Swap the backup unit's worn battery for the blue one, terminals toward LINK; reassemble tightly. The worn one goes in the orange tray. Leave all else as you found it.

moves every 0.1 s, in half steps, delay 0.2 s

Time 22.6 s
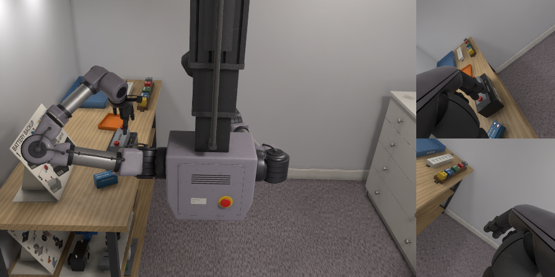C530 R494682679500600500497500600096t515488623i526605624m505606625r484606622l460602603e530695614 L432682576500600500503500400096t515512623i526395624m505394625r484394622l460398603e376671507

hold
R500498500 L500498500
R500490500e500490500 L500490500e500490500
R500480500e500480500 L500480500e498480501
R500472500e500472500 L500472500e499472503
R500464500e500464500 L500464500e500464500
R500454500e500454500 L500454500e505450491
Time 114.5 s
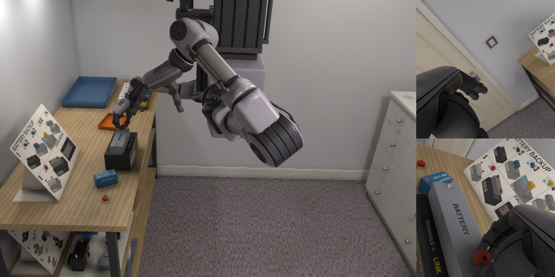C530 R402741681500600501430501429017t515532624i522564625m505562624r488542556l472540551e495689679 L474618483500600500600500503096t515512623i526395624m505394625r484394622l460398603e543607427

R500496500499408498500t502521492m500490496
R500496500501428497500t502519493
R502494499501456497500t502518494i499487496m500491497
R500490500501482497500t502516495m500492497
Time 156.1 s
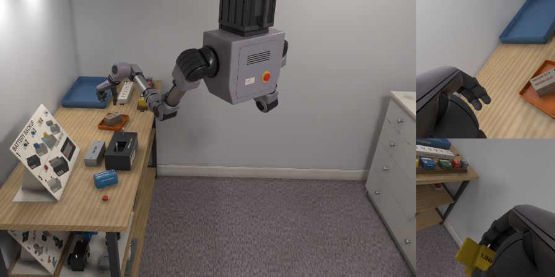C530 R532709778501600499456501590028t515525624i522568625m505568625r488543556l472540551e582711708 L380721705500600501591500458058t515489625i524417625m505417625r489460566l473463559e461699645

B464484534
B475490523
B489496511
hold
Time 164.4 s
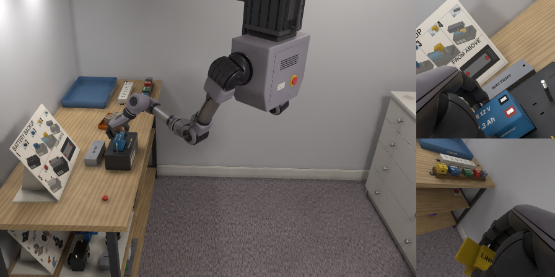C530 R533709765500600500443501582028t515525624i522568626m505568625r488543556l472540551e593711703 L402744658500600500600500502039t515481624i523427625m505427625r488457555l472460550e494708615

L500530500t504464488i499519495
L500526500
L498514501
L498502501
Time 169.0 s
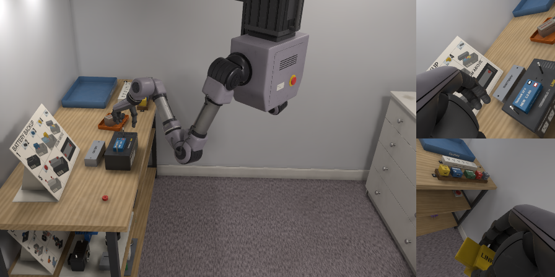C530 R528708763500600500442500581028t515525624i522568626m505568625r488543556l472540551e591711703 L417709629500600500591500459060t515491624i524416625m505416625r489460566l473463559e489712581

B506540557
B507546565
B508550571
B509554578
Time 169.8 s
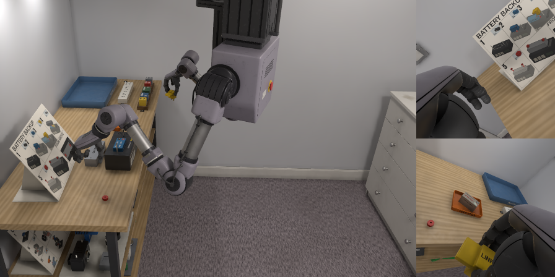C530 R454709713501600500417501555028t515525624i522568626m505568625r488543556l472540551e538711682 L399708547500600500600500494060t515491624i524416625m505416625r489460566l473463559e483711531

B508550572
B507544563
B506539556
B505532546
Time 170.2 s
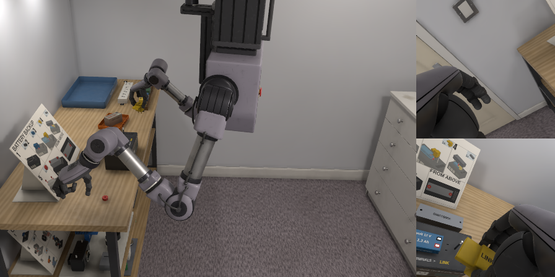C530 R421709672501600500407501536028t515525624i522568626m505568625r488543556l472540551e509711658 L403708498500600500599500516060t515491624i524416625m505416625r489460566l473463559e488711500

B504524535
B503515522
B502507511
hold
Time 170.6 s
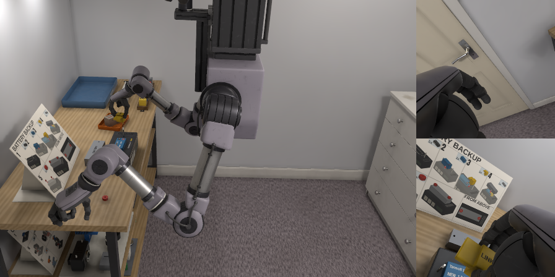C530 R408709648501600500403501525028t515525624i522568626m505568625r488543556l472540551e494711641 L409708473500600500596500527060t515491624i524416625m505416625r489460566l473463559e496711481

hold
hold
hold
R497514528500494500500
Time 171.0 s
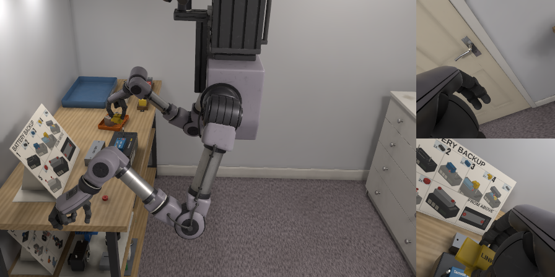C530 R406709644501600500403501523028t515525624i522568626m505568625r488543556l472540551e492711639 L411709469500600500596500529060t515491624i524416625m505416625r489460566l473463559e497712479

R494528558500490500500
R492542587500484500500
R488550598498480501500
R489556604498480501500
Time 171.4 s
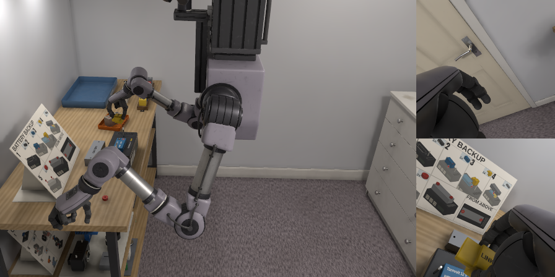C530 R405712652501600500402501518028t515525624i522568626m505568625r488543556l472540551e496708650 L411709469500600500596500529060t515491624i524416625m505416625r489460566l473463559e497711479

R488558598499482503500
R493572570499484503500
R497580537499486503500
R501578511
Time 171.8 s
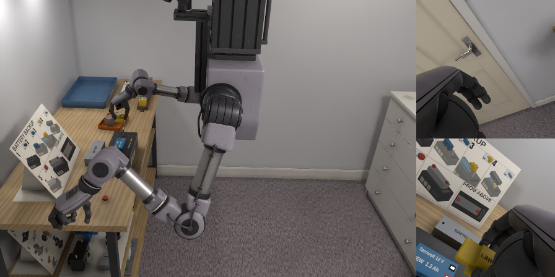C530 R402724672501600500400501504028t515525624i522568626m505568625r488543556l472540551e506692676 L411709469500600500596500529060t515491624i524416625m505416625r489460566l473463559e497711479

R499562503501496502500
R500554500
R500544500
R500528500
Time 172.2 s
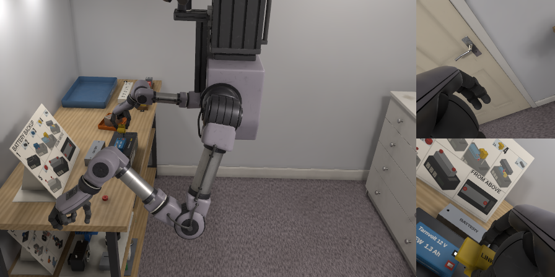C530 R402739674500600500400500498028t515525624i522568626m505568625r488543556l472540551e507696673 L411709469500600500596500529060t515491624i524416625m505416625r489460566l473463559e497712479

hold
hold
hold
hold
hold
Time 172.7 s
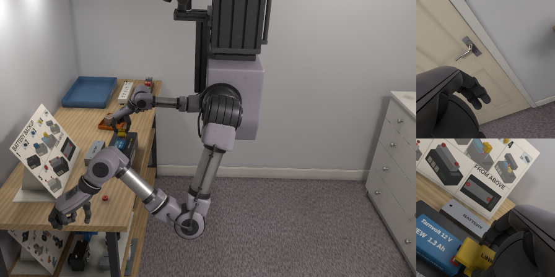C530 R402744674500600500400500498028t515525624i522568626m505568625r488543556l472540551e507699669 L411709469500600500596500529060t515491624i524416625m505416625r489460566l473463559e497712479

R501500502
hold
R501500502
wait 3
R502504499500502500500
R503506501
R502506499
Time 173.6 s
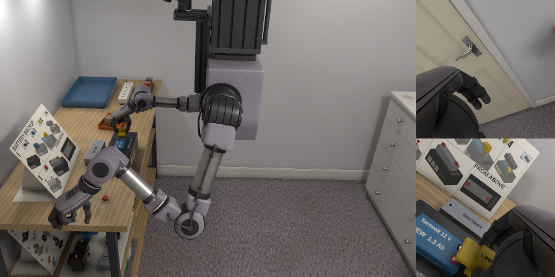C530 R402744675500600500400500498028t515525624i522568626m505568625r488543556l472540551e507698669 L411709469500600500596500529060t515491624i524416625m505416625r489460566l473463559e497712479

R500504500
R500504500
R498504501
hold
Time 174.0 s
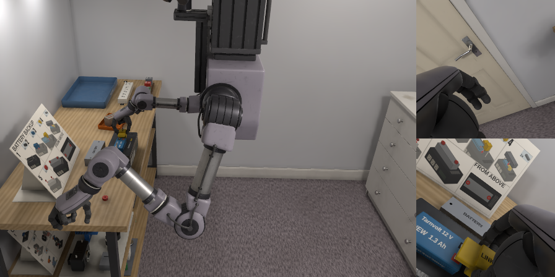C530 R402745674500600500400500499028t515525624i522568626m505568625r488543556l472540551e508699669 L411709469500600500596500529060t515491624i524416625m505416625r489460566l473463559e497712479

R497504499
R497504499
R496504500
hold
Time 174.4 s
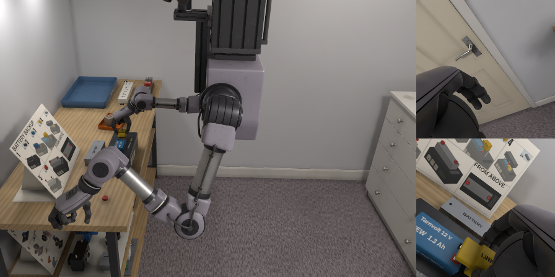C530 R402745675500600500400500499028t515525624i522568626m505568625r488543556l472540551e507699668 L411709469500600500596500529060t515491624i524416625m505416625r489460566l473463559e497712479

hold
R502506499
R502508499
R502510499
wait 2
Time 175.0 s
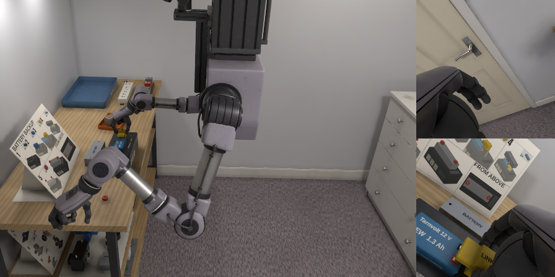C530 R402745675500600500400500499028t515525624i522568626m505568625r488543556l472540551e507699668 L411709469500600500596500529060t515491624i524416625m505416625r489460566l473463559e497712479

R504500498
R505494497
R505494497
R502496499
R500502500
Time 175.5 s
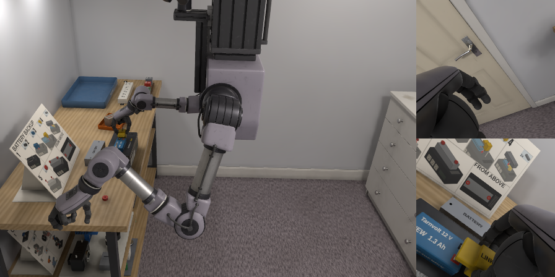C530 R402745674500600500400500499028t515525624i522568626m505568625r488543556l472540551e507699669 L411709469500600500596500529060t515491624i524416625m505416625r489460566l473463559e497712479

R500504500
R500504500
R498504501i499483495m500486495
hold
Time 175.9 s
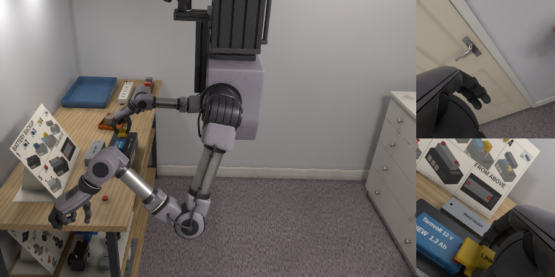C530 R402745674500600500400500499028t515525624i522568626m505568625r488543556l472540551e508699669 L411709469500600500596500529060t515491624i524416625m505416625r489460566l473463559e496712479

R497504499
R497504499
hold
R497500499
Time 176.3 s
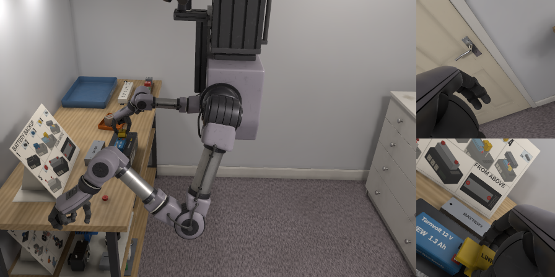C530 R402745674500600500400500499028t515525624i522568626m505568625r488543556l472540551e507699668 L411709469500600500596500529060t515491624i524416625m505416625r489460566l473463559e497712479

R496500500
R497502499
R500502500
R502504499
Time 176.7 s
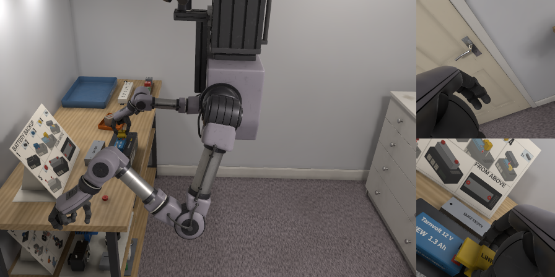C530 R402746674500600500400500499028t515525624i522568626m505568625r488543556l472540551e507700668 L411709469500600500596500529060t515491624i524416625m505416625r489460566l473463559e497712479

R503504501
hold
hold
hold
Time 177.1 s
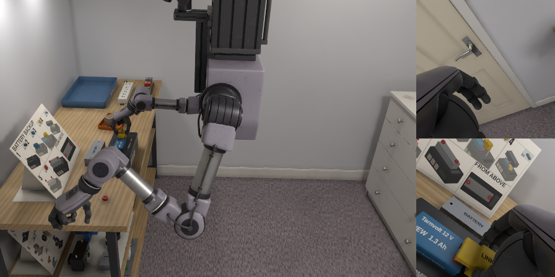C530 R402746674500600500400500499028t515525624i522568626m505568625r488543556l472540551e507700668 L411709469500600500596500529060t515491624i524416625m505416625r489460566l473463559e497712479

R500514500
R500524500
R502528499
R502530499
